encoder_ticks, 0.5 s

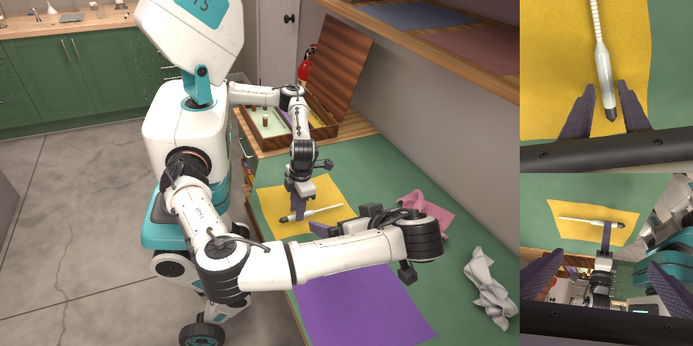R joints 128 66 -122 77 -28 100 -91, 415 -316 246, -19 72 -67, -97 -26 0, 128. L joints 87 -4 -90 91 87 -90 111, 355 -99 29, 0 0 -100, 28 -96 0, 34. Torso joints 281. Base. Camera 215 -790 812, 2 75 -66, 100 -4 -1
3501,2802,656,2921,1727,3187,1014,128,3037,2006,1022,3083,3035,1023,3308,34,281,0,0,2048

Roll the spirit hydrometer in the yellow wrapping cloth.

3501,2802,656,2921,1727,3187,1014,128,3051,1966,1043,2963,3049,1005,3234,31,281,0,0,2048
